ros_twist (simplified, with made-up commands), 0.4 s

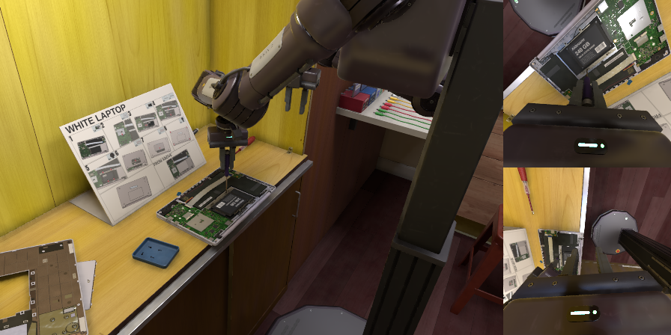R 322 -172 1047, 1 -1 -100, -99 -16 0, 32. L 457 -24 877, 0 1 -100, 70 71 1, 15. Base. Camera -99 800 1501, 42 -73 -54, -85 -52 5

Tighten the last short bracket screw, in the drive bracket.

right_twist: {linear: {x: 0.001, y: 0.000, z: 0.000}, angular: {x: 0.00, y: 0.00, z: 0.00}}
right_gripper: {position: 0.032}
left_twist: {linear: {x: -0.002, y: 0.001, z: 0.000}, angular: {x: -0.02, y: 0.01, z: -1.16}}
left_gripper: {position: 0.000}
cmd_vel: {linear: {x: 0.000, y: 0.000}, angular: {z: 0.000}}
